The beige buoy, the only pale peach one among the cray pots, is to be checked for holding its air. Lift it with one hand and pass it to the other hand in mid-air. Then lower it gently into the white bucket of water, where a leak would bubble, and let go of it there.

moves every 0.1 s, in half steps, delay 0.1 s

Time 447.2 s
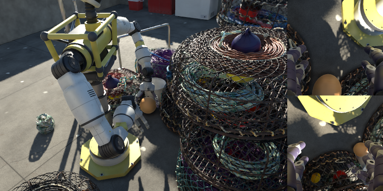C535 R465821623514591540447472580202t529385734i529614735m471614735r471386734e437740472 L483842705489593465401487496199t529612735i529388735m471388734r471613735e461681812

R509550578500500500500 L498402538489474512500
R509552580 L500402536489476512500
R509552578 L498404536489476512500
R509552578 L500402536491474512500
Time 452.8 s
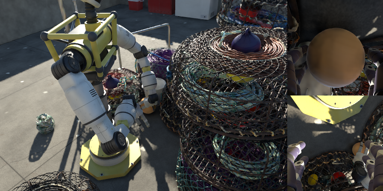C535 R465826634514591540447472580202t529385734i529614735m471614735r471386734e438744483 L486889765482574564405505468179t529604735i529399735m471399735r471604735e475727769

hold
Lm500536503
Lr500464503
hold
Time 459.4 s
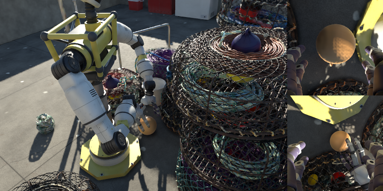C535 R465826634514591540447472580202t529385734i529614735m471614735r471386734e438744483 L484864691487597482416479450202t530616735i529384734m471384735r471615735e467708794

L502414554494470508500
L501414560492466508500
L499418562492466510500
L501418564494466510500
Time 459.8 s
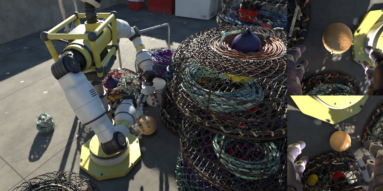C535 R465826634513591540447472580202t529385734i529614735m471614735r471386734e438744483 L485845703488596476430474433202t530616735i529384734m471384735r471615735e460690808

L501418562494468508500
L499418562494468508500
L499418564492468508500
L501416566492466508500
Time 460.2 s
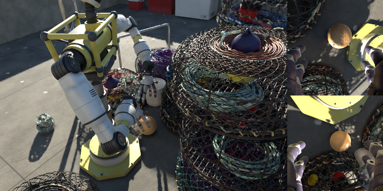C535 R465826634513591540447472580202t529385734i529614735m471614735r471386734e438744483 L486826716490594469451468419202t530616735i529384734m471384735r471615735e451669820

L501420562494468508500
R502502504 L501420562494468508500
R507516518 L499420562494468508500
R510530536 L499420562494468508500
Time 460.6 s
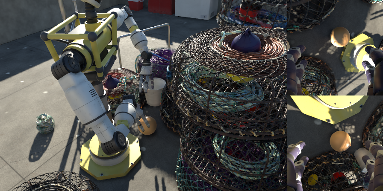C535 R465826634513591540447472580202t529385734i529614735m471614735r471386734e438744483 L486807730495592462475462411202t530616735i529384734m471384735r471615735e441644826

R516542553 L501418564494466508500e448396504
R519548561 L501418562492466508500e440404499
R521552567 L501416562492466506500
R519554569 L501416564494466506500
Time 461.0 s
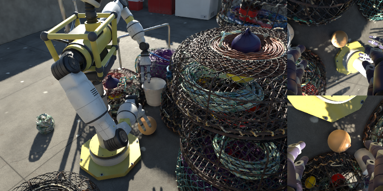C535 R469835644513591540447472580202t529385734i529614735m471614735r471386734e440747494 L486789743501591458500458409202t530616735i529384734m471384735r471615735e429621827

R519548565 L499422560494470506500
R518544557 L502430554494472506500
R514534545 L500444544494476506500
R511526532 L501456532494482504500
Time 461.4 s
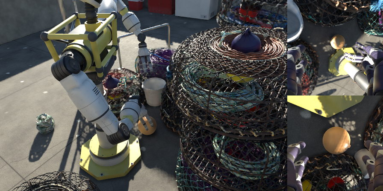C535 R473847658512591540447472580202t529385734i529614735m471614735r471386734e442750511 L487772756508589456524455414202t530616735i529384734m471384735r471615735e415603824

R505514518 L501476518
hold
hold
R500500500
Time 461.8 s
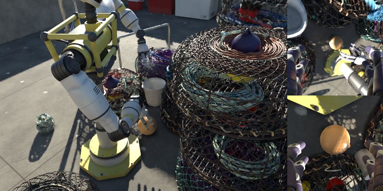C535 R475850663513591540447473580202t529385734i529614735m471614735r471386734e441751516 L487765760511588454531453417202t530616735i529384734m471384735r471615735e409599823

L500500502
hold
L502500502
hold
L500500502
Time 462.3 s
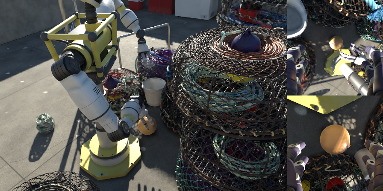C535 R475850663514591540447473580202t529385734i529614735m471614735r471386734e441751516 L487766760510588454531453417202t530616735i529384734m471384735r471615735e409599823

hold
hold
hold
R502524510498492496500t500501500i500499500m500499500r500501500
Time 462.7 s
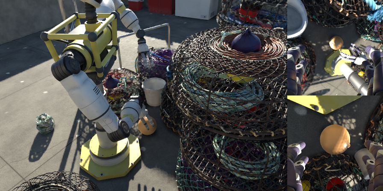C535 R475850663514591540447472580202t529385734i529614735m471614735r471386734e441751516 L487766760510588454531453417202t530616735i529384734m471384735r471615735e409599823

R505548522496482492500
R509566530496476490500
R511574534497472488500
R512582539497476488500
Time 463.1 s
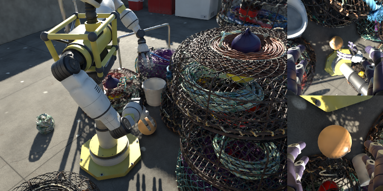C535 R476862668513591540435478572201t529386734i529613735m471613735r471387734e443750522 L487766760510588454531453417202t530616735i529384734m471384735r471615735e409599823

R512582539498484492500
R511580534500492496500
R511572530t500505500i500495500m500495500r500505500
R509558526
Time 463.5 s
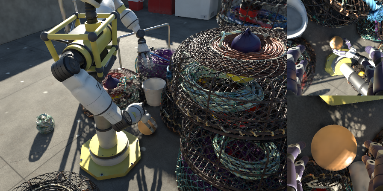C535 R478878676513591540426482565201t529386734i529613735m471613735r471387734e444749539 L487766760510588454531453417202t530616735i529384734m471384735r471615735e409599823

R505540518t500504500i500496500m500496500r500505500
R504524510t500503500i500496500m500496500r500505500
Rt500503500i500496500m500496500r500500501
Rt500503500i500496500m500496500r500498500
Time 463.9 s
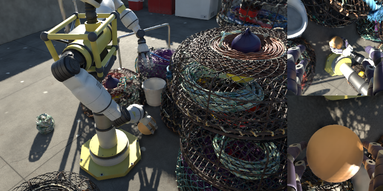C535 R480888680513591540426482565187t529393734i529605735m471606735r471394735e441749550 L487766760510588454531453417202t530616735i529384734m471384735r471615735e409599823

Rt500503501i500496500m500501500
R502502500t500503500i500496499
Rt500499500i500496500
R500500500t500507502i500488503m500486503r500513503
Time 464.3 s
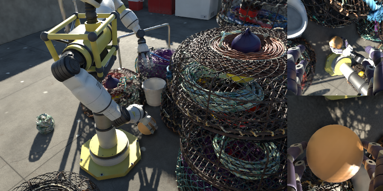C535 R480888680513591540426482565180t529396734i529602734m471606735r471392735e440749550 L487766760510588454531453417202t530616735i529384734m471384735r471615735e409599823

Rt500518503i500474504m500471504r500528505
Rt500527504i500462504m500461504r500539505
hold
hold
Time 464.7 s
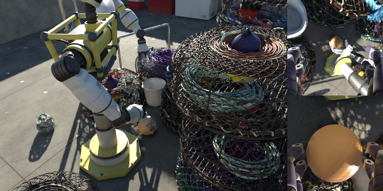C535 R480888680513591540426482565171t529400736i529596736m471598736r471398736e440750550 L487766760510588454531453417202t530616735i529384734m471384735r471615735e409599823

hold
R500496500500500498500
R500494500t500520502m500471502
R500480500
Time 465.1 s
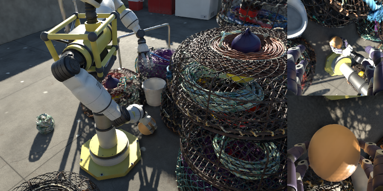C535 R480888680514591540426483565160t529405737i529590737m471591738r471404737e440750550 L487766760510588454531453417202t530616735i529384734m471384735r471615735e409599823

R502462502e519494475
R502440506e525490471
R501422512502498500500
R505412522510498498500t500516501m500480501
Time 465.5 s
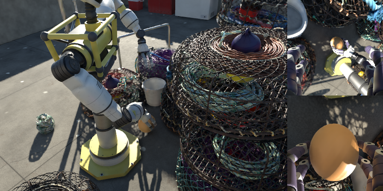C535 R480878681515591540426483565152t529408737i529585738m471586738r471409738e443749546 L487766760510588454531453417202t530616735i529384734m471384735r471615735e409599823

R505410532520498497500
R508412542530498495500
R510418550534498493500r500521502
R510426552536498492500
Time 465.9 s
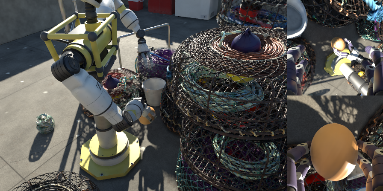C535 R481859689517583554425475561146t529412737i529583738m471582739r471412739e446748536 L487766760510588454531453417202t530616735i529384734m471384735r471615735e409599823

R508426556536496492500
R509426558536498492500
R509426560538498492500
R507426560538498492500
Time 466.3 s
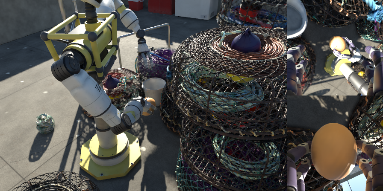C535 R484842703520565573422465552143t529413737i529581738m471580739r471414739e443750532 L487766760510588454531453417202t530616735i529384734m471384735r471615735e409599823

R509424558536498492500
R509426558536498492500
R509426560536498492500
R509426562536498492500
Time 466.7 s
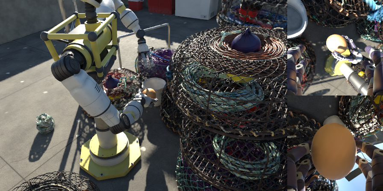C535 R486825717522542588419458540140t530414737i529579738m471578739r471415740e441751534 L487766760510588454531453417202t530616735i529384734m471384735r471615735e409599823

R509426562536500492500m500489500
R508430558534500491500
R508434556532500493500
R508446546526500495500r500516501
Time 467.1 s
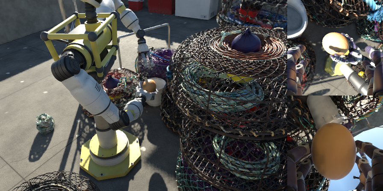C535 R488808730522516596415454527139t530414737i529578738m471577739r471416740e439751543 L487766760510588454531453417202t530616735i529384734m471384735r471615735e409599823

R505462532518500495500
R501478518
Rt500510501
hold
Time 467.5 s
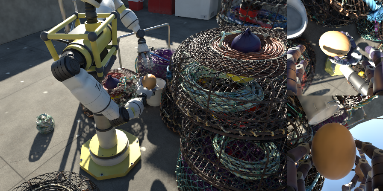C535 R489801737522505598414454521138t530414737i529578738m471576739r471416740e438750551 L487766760510588454531453417202t530616735i529384734m471384735r471615735e409599823

R500500498502500500500
hold
hold
L505528488t500498500i500501500
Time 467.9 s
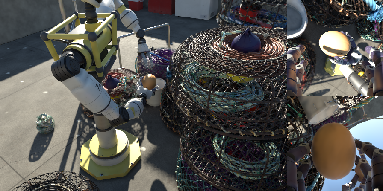C535 R489801737522505598414453521138t530415738i529578738m471576739r471417740e438750551 L487766760510588454531453417202t530616735i529384734m471384735r471615735e409599823

L507558474t500494502i500509503m500509503r500492503
L510582462t500497500i500503500m500503500r500497500
R500498500 L510588458t500494502i500509503m500509503r500491503
L510586456t500499498i500501498m500500498r500501498
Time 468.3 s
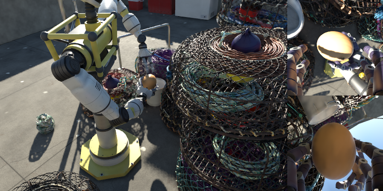C535 R489801737522505597414453522137t530415738i529578739m471576739r471417740e438750551 L489779754510588453531452418195t530611736i529390736m471390736r471610736e417607825

L510582460t500492498i500508498m500508498r500493498
L507566466t500492499i500507498m500507498r500494498
L505546476t500490500i500510499m500510499r500491499
L503522488t500492500i500512500m500511500r500489500
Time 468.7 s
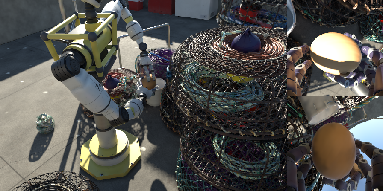C535 R489801737522505597414453522137t530415738i529578739m471576739r471417740e438750551 L491796746510588453531452418176t530601735i529400735m471399735r471602735e430623827

Rr500514500 Lt500494500i500512500m500512500r500489500
Lt500494500i500512500m500512500r500489500
Lt500494500i500512500m500512500r500489500
Lt500493500i500512500m500512500r500489500
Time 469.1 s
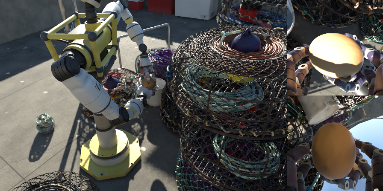C535 R489801737522505597414453521137t530415738i529578739m471576739r471417739e438750551 L491797745510588454531453417151t530592735i529415734m471414735r471588735e432625827

Lt500492500i500512500m500512500r500489500
Lt500491500i500512500m500502500r500501500
Lt500491500i500499500m500499500
Lt500501500i500503500m500503500r500497500
